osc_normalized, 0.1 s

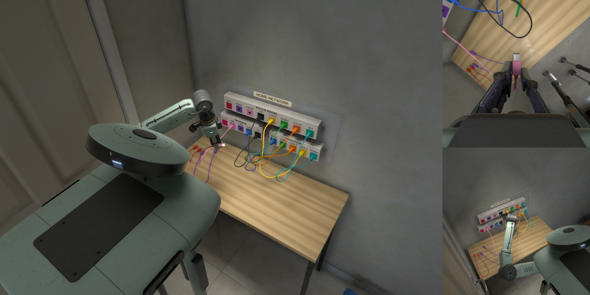R 577 131 314, 21 -2 -98, -71 -69 -14, 16. Base. Camera -167 -499 1123, 59 48 -65, 59 -81 -6

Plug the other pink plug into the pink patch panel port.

[0.111, 0.024, 0.057, -0.076, 0.022, 0.186, 1.00, 0.000, 0.000, 0.000]
